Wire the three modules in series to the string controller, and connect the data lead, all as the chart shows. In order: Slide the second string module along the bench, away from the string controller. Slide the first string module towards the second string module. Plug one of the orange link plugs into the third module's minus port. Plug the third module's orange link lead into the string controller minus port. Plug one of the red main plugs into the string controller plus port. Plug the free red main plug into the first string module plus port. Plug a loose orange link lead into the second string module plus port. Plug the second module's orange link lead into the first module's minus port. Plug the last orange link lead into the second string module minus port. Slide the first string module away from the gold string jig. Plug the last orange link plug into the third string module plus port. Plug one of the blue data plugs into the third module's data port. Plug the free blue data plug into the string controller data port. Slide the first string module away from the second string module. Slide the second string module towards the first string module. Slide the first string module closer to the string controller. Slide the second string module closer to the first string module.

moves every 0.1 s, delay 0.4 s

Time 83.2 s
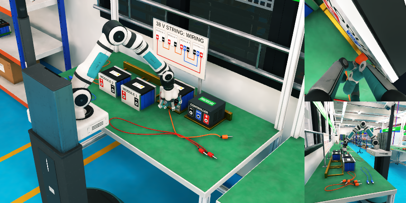C534 R532841751517597517570500429012t500507635i480506594m508517644r491513644l474492608e458707708

R506499505
R502499502501499499500
R499499499500499500500
R496500496500500501500
R495500496
R496499497500500500500
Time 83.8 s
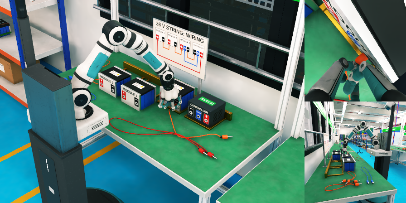C534 R532841751518597518570500429011t500507635i480506594m508517644r490512644l474492608e458707708

hold
hold
hold
hold
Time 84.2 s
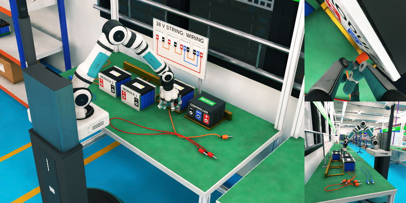C534 R532841750517597518570501429011t500506635i480506594m509516644r490512644l474492608e458707708

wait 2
Rt500491505m502503500r497505501
Rt500493502
Rt500493502
Rt500493502m503503500r496506502
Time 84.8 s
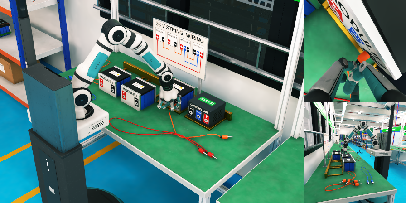C534 R531841750517597518570500429011t500506635i480506594m509515644r490512644l474492608e457706707

Rt500493502m503503500r497505502
Rt500493502m502503499
Rt500493502m502503499
Rt500493502m502504500
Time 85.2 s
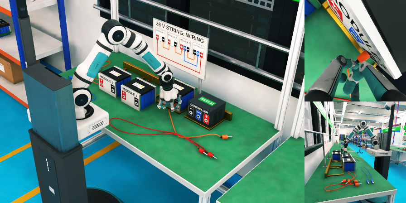C534 R531841750517597518570500429013t500501636i480506594m511518644r487516645l474492608e457706707

Rt500493501m502502501
Rt500493501m501500502
Rt500493501m500498501
Rt500493501m500498501
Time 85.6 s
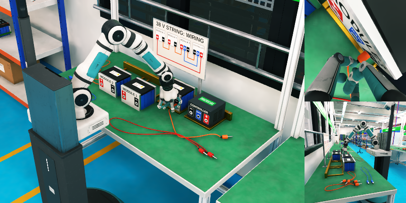C534 R531841750517597518570500429022t500494637i480506594m514521643r485521647l474492608e457706707

R499497499t500494501m500499501
R495487495t500496501
R494475489t500498501m500500501
R503468479500503500500t500499501
